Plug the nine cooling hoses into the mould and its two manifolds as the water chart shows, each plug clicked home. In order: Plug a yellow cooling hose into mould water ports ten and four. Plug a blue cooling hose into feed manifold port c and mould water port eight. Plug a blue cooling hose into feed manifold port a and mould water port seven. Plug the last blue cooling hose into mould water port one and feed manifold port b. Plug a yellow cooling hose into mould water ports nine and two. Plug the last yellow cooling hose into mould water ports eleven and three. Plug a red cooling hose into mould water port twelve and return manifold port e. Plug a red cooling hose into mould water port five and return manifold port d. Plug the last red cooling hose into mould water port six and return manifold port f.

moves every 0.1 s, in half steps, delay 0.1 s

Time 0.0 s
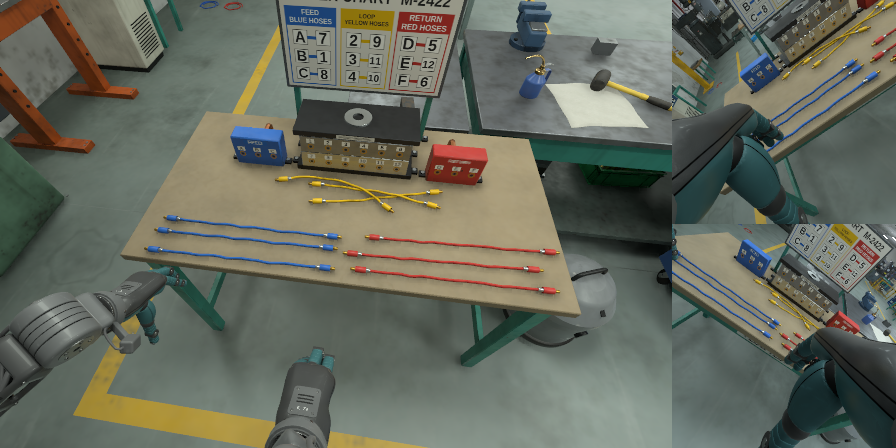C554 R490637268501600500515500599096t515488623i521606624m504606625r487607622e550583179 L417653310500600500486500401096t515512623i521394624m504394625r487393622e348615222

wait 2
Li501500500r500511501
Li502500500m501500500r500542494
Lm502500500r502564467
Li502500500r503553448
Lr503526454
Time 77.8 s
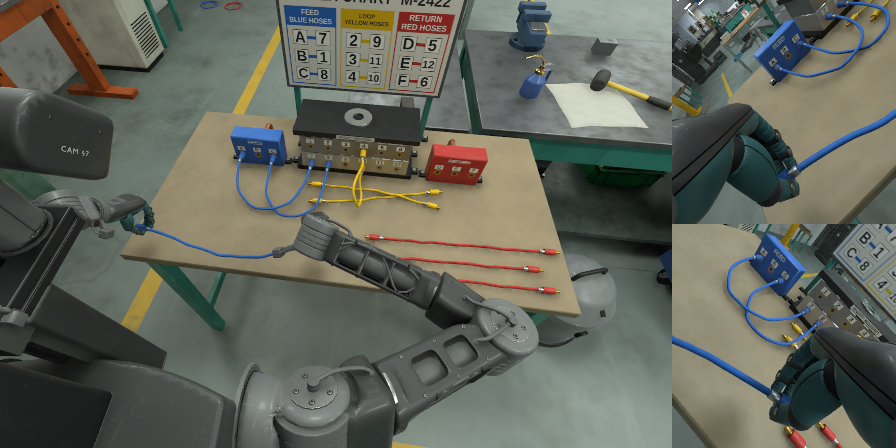C554 R488675364507600503482498598011t514530625i524555625m506557625r490542556e566635291 L372675377495600504461502408011t515470625i523445625m507443626r490458558e295626294

R478472524500448502500 L520472519500546500500
R474488525500448500500 L526490518500546498500
R468498526500448500500 L529498515500546500500
R462500525500448500500 L533500514500546500500
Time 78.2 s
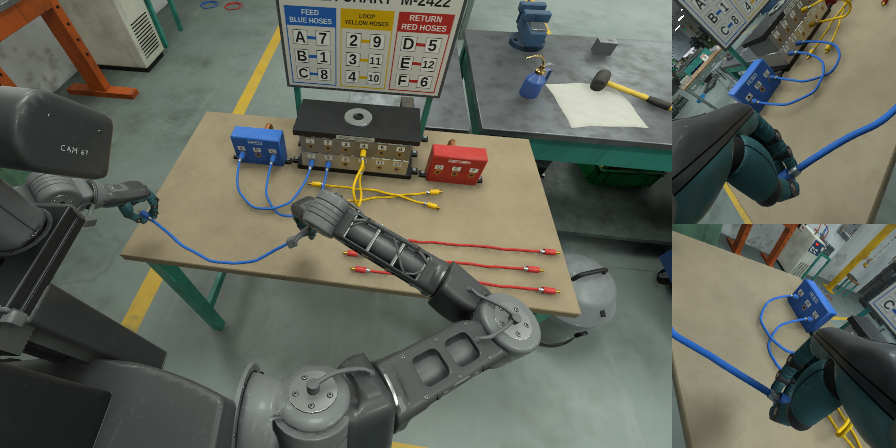C554 R483670369505600505447498585011t514530625i524555625m506557625r490542556e566632292 L377670381496600505433502426011t515470625i523445625m507443626r490458556e296624297

R458502526500448502500 L537500516500544500500
R456500524500450502500 L541502513500542498500
R461500521500458500500 L539500511500536500500
R468500516500468500500 L530500509500528500500
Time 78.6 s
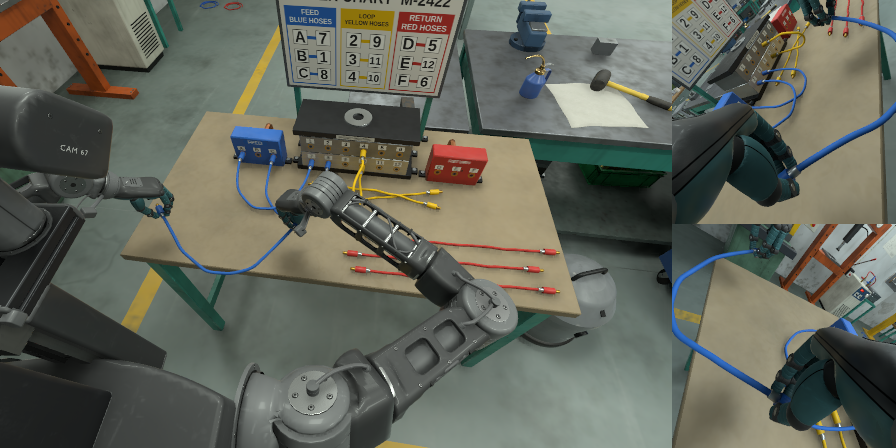C554 R474670374502600506420498560011t514530625i524555625m506557625r490542556e561635300 L385671384499600506413502451011t515470625i523445625m507443626r490458556e301626305

R483502509500482500500e489500518 L517500505500516500500
R494500501
R500500498
hold
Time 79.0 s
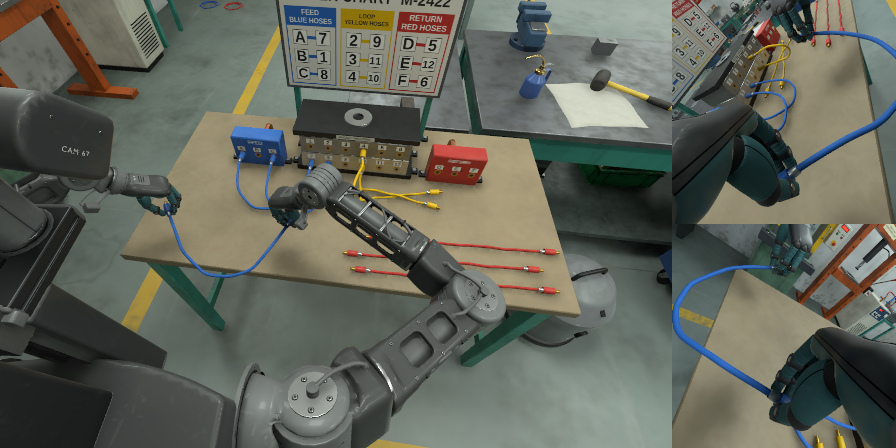C554 R470670376502600506414498550011t514530625i524555625m506557625r490542556e558636305 L388670385499600506409501460011t515470625i523445625m507443626r490458556e304628309

hold
hold
hold
R500500502
R500500502
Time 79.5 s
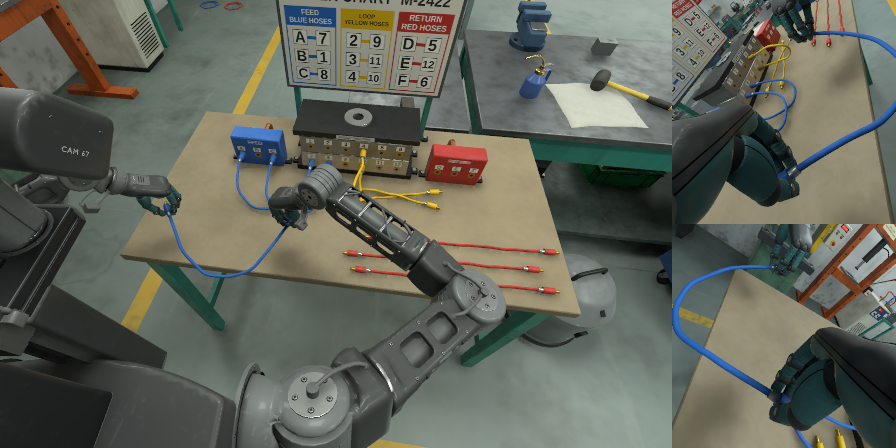C554 R471670376502600507414498551011t514530625i524555625m506557625r490542556e558636305 L388670384499600506409502459011t515470625i523445625m507443626r490458556e304628309

hold
hold
B504500499
B513499495
B527496490
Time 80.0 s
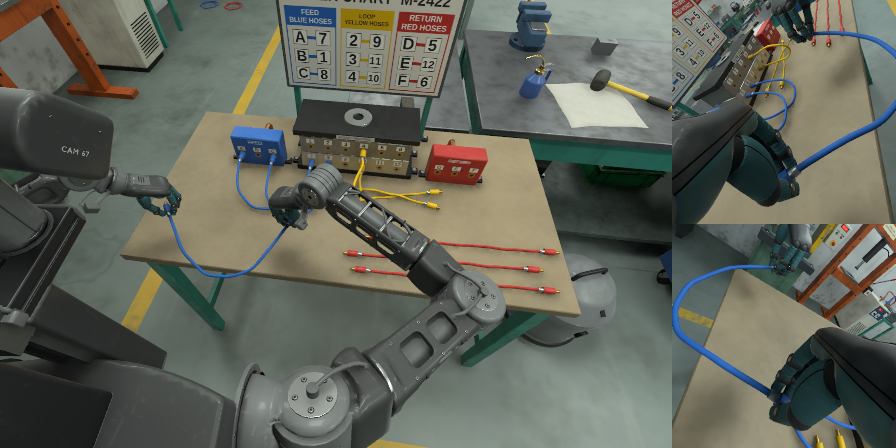C554 R471670376502600506414498551011t514530625i524555625m506557625r490542556e558636305 L388671385499600506409501459011t515470625i523445625m507443626r490458556e304628309

B541495486
B552495483
R499498506 B559494480
B562494478
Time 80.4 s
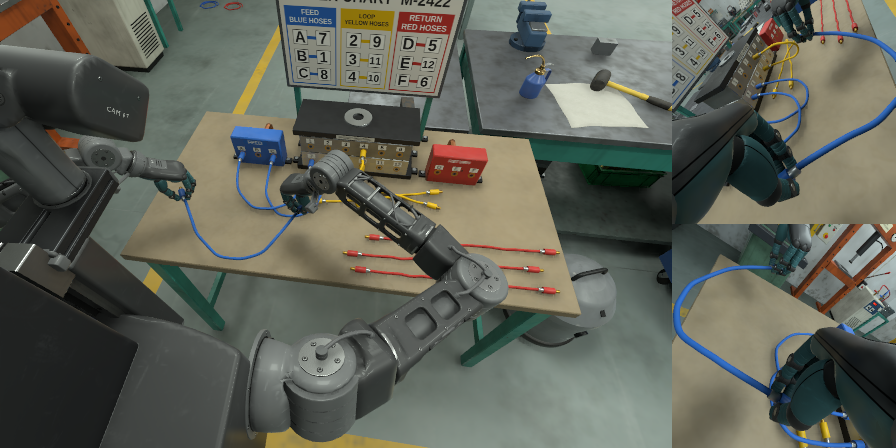C554 R478670390502600507416498554011t514530625i524555625m506557625r490542556e562636316 L396671402499600506407502463011t515470625i523445625m507443626r490458556e309628329

B561496479
B556498481
B548498483
B537499487
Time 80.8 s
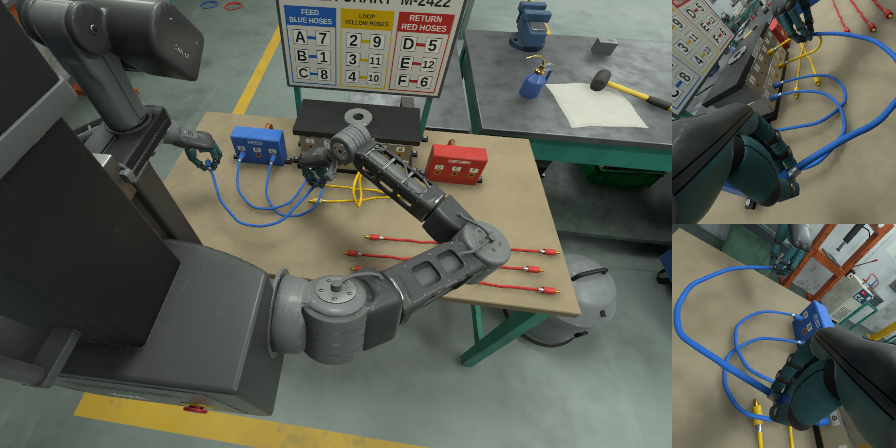C554 R489670413502600507419498559011t514530625i524555625m506558625r490542556e569636333 L408670430500600506405502469011t515470625i523445625m507443626r490458556e316628362

B523500492
hold
hold
hold
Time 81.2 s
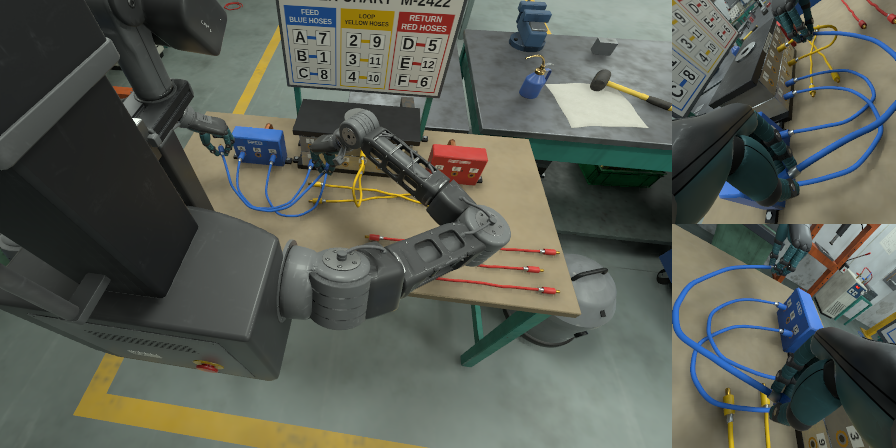C554 R494670424502600507421498561011t514530625i524555625m506558625r490542556e571636341 L413670442500600506404501471011t515470625i523445625m507443626r490458556e320628377

hold
hold
hold
L499500498
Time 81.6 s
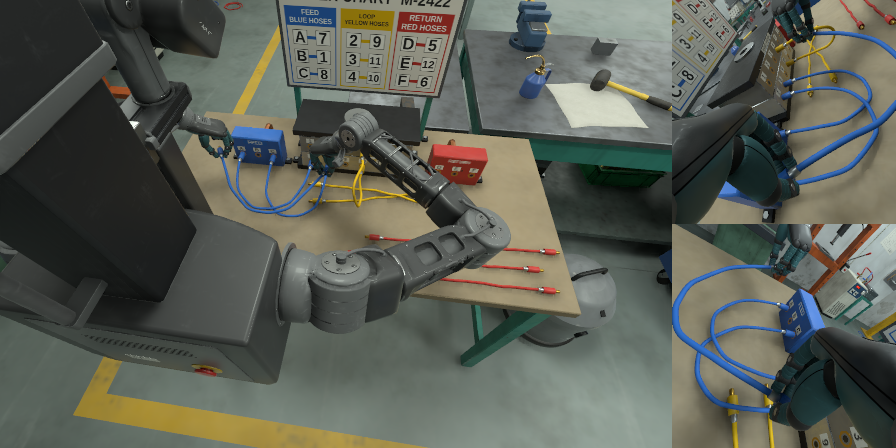C554 R493670422502600506421498561011t514530625i524555625m506558625r490542556e571636340 L413670441500600506404502471011t515470625i523445625m507443626r490458556e320628376

hold
hold
hold
R499500504500498500500 L503500501500502500500
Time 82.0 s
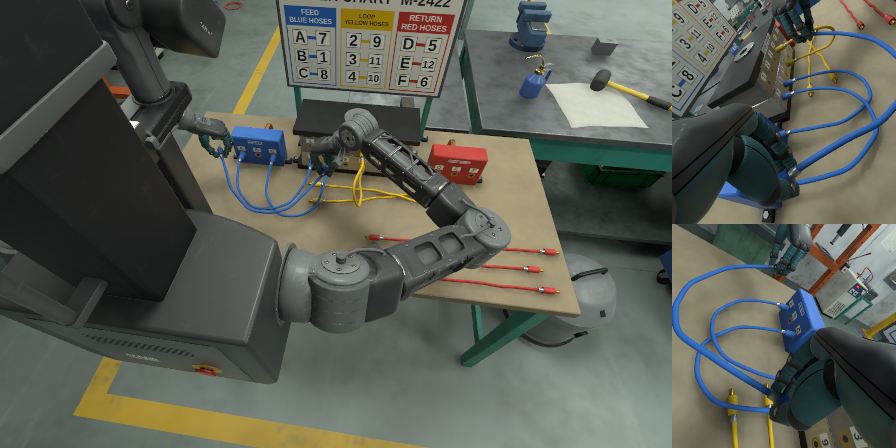C554 R493670422502600506421498561011t514530625i524555625m506558625r490542556e571636340 L413670441500600506404501471011t515470625i523445625m507443626r490458556e320628376

R493500523500484500500 L513500508500514500500
R483500547500468500500 L527500519500528500500
R471508568500456500500 L544508528500538500500
R460518573500450500500 L558518530500542500500
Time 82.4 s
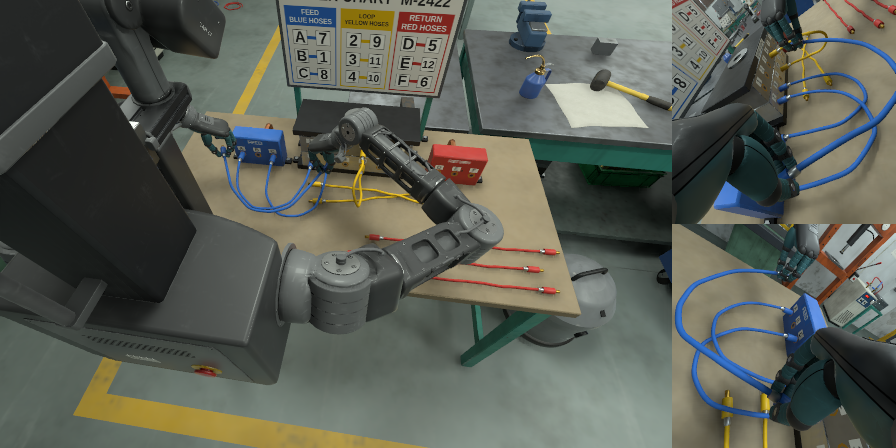C554 R492670427502600506414498551011t514530625i524555625m506557625r490542556e568637345 L415671442500600506402501481011t515470625i523445625m507443626r490458556e323629379

R455528562500456500500 L560530523500538500500
R459532549501466502500 L553534515500530500500
R475522527500482500500 L531524507500516500500
R490508507502494499500
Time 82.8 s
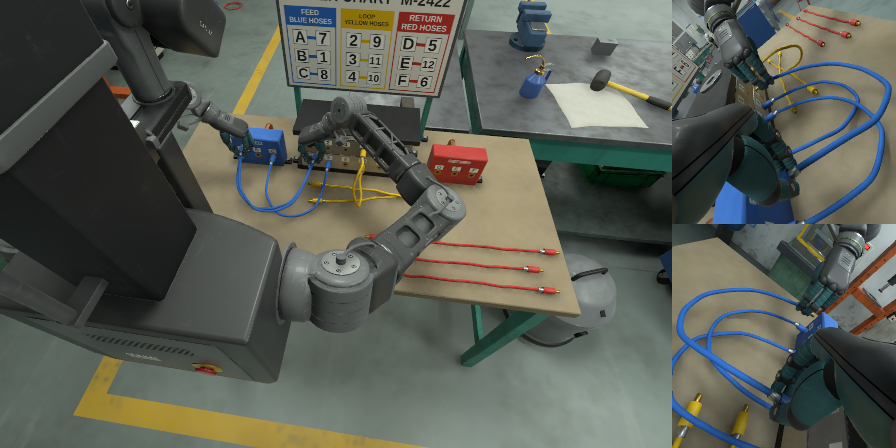C554 R483675440499600506403498522011t514530625i524555625m506558626r490542556e554641361 L427676447502600505400502508011t515470625i523445625m507443626r490458556e337634389

R498500501
hold
hold
hold
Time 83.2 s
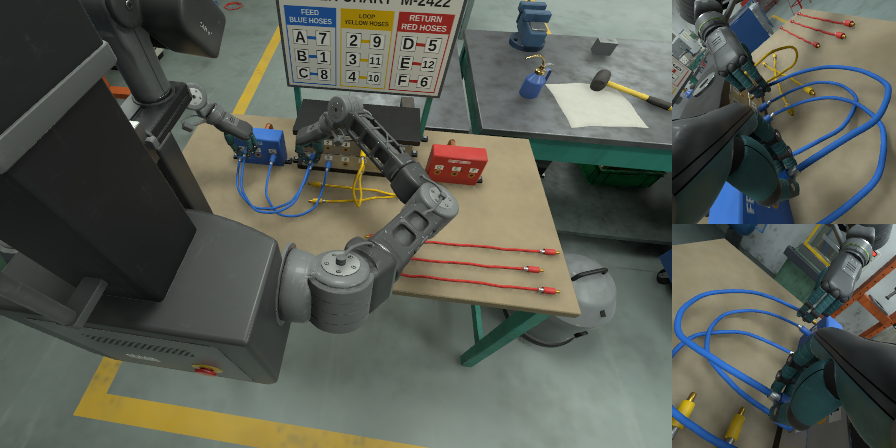C554 R482677441499600507402498520011t514530625i524555625m506558626r490542556e552641362 L428677447502600505401501510011t515470625i523445625m507443626r490458556e339634390

hold
hold
R494500506500494500500 L512534505506512498500
R485500513502488499500 L523566507510520499500e525524507
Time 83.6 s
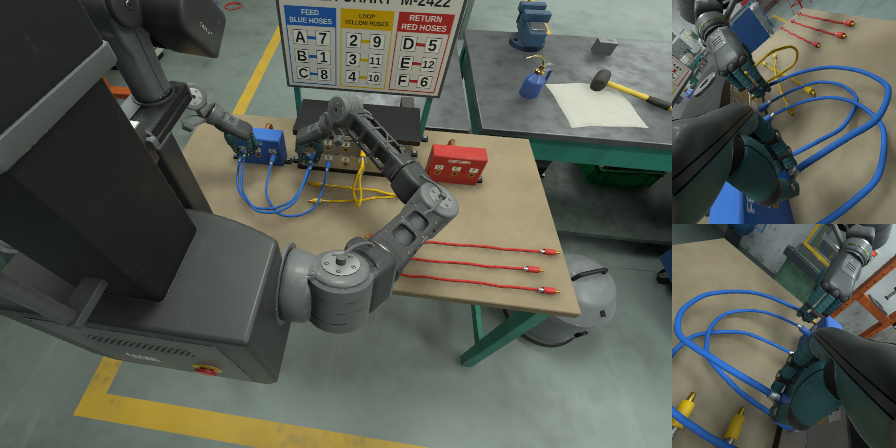C554 R482677441499600507402498520011t514530625i524555625m506558626r490542556e552641362 L428677448502600506401502511011t515470625i523445625m507443626r490458556e338634390

R486500515504486499500 L521576508508518500500e525526505
R490500514504490499500 L511558509506508498500
R493500513 L505536509
R497500509500498500500 L502512508
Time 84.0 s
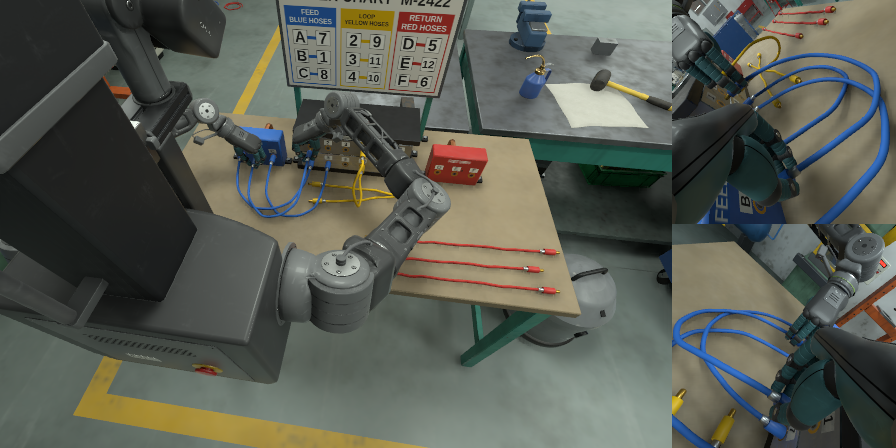C554 R479677444499600509401498511011t514530625i524555625m506558626r490542556e548641365 L432692450504599510402502521011t515470625i523445625m507443626r490458556e343639391

R503500510 L501500510
R503500510 L501498510
R501500510 L501500510
R501500510 L503500510
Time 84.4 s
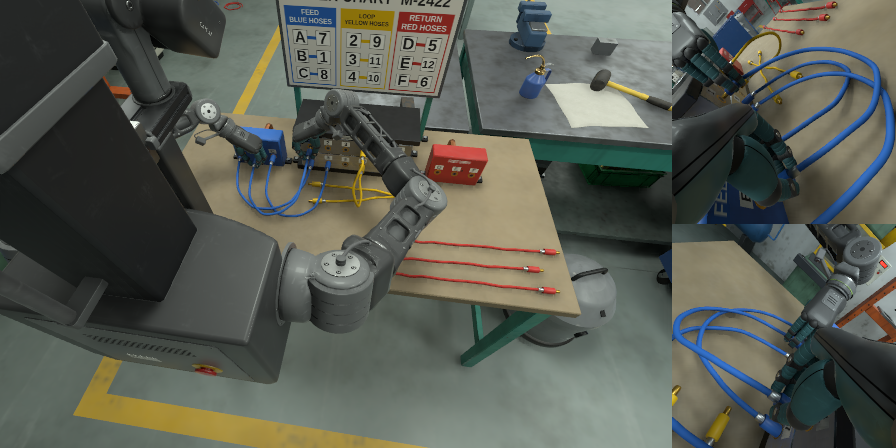C554 R479677446499600509401498511011t514530625i524555625m506558626r490542556e547641366 L432692452504599511402502521011t515470625i523445625m507443626r490458556e345640391

R502498512 L502498512
R504498513 L500498515502500499500
R504498511506500500500 L500498515506500500500
R504496511512502498500 L500496513512500498500
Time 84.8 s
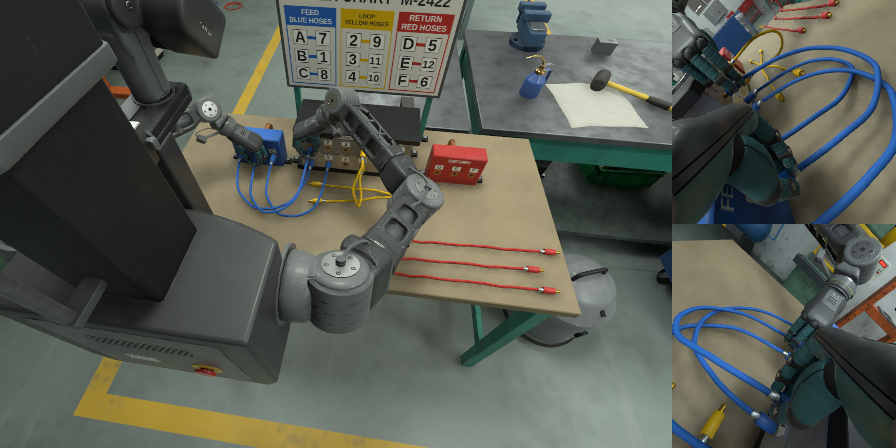C554 R479677448499600509401498510011t515530625i524555625m506558626r490542556e545641368 L433692454505599511402502521011t516470625i523445625m507443626r490458556e346640392

R504496511516502497500 L500494513514500498500
R504496511516500497500 L500494513516500497500
R504496511514500498500 L500496515516500497500
R504494513512500498500 L500496515514500498500
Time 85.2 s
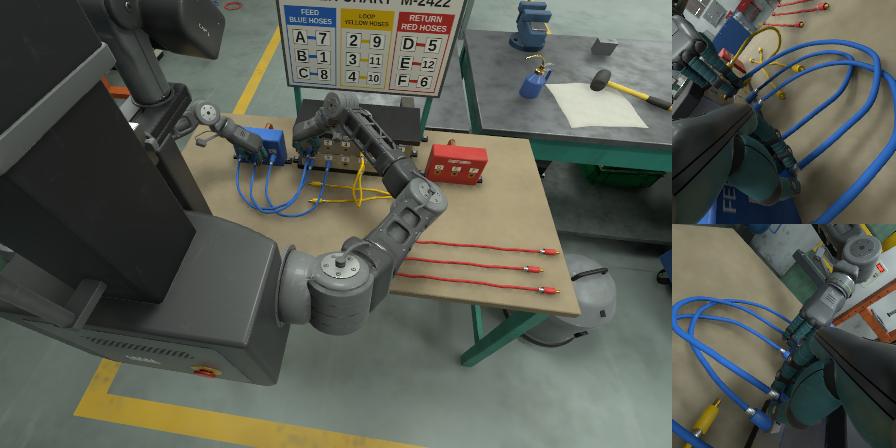C554 R480677449500598518401499510011t516531625i524556626m506558626r490542556e547641366 L433692454506598520402501522011t517469625i524444626m507443626r490458556e345640391

R506494513508502500500
L500494513
hold
hold
R505496509504500499500t501529489i497486494m499486493 L497494511504500501500t500472489i497514494m498515492r500500501
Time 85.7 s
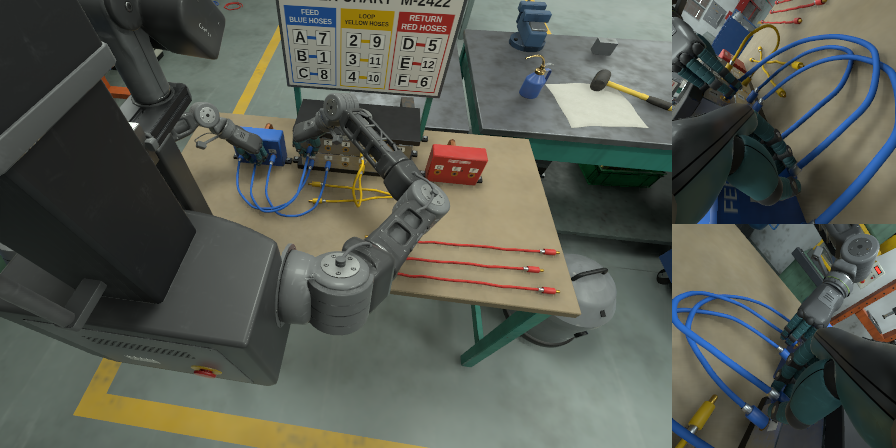C554 R480677450501598522401498511011t516531625i524556626m506558626r490542556e548642365 L433692455507597524402501522011t517469625i524444626m507443626r490458556e343641390

R506496506506498498500t504542478i495478490m498479488r500500501 L497496509506502500500t503458478i495522490m498522487
Rt505547473i494475488m498476486r500501500 L497496509t504453473i495525488m498525485
R505496509 L498494513t505453473i494524488r500499499
R507494517503500501500i494475487 L498492520504500499500
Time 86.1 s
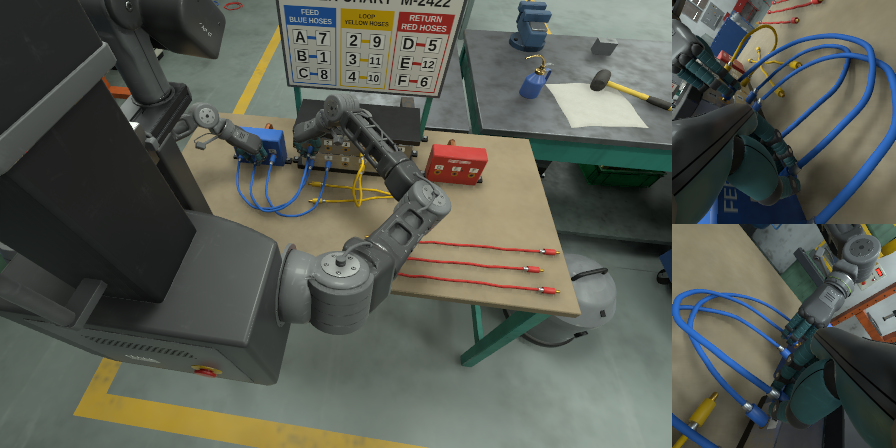C554 R480677449501597523400499509009t516533625i524555626m507558626r490543557e549642364 L433692455507596526403501523009t518467625i524444626m506443626r490458557e343641390

R509492522504498501500t506547472m498475485e497492505 L496490526504502499500t505453472i494526487m498526484
R509492522i493474487e499490504 L496492526504502499500
hold
hold
